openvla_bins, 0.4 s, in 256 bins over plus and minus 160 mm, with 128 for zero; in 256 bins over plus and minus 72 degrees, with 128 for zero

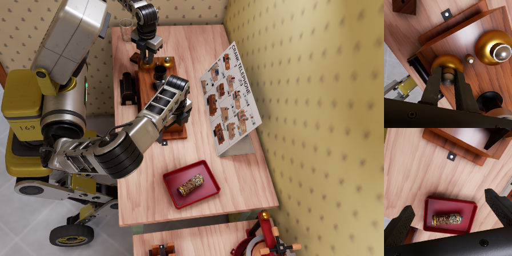R -64 4 1106, -10 55 83, 69 -56 46, 110. L -175 -270 1311, -10 55 83, 85 49 -22, 21. Base. Camera 1844, 10 -55 -83

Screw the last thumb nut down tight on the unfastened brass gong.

128 128 128 128 128 128 254 128 128 128 119 175 199 1 128 128 128
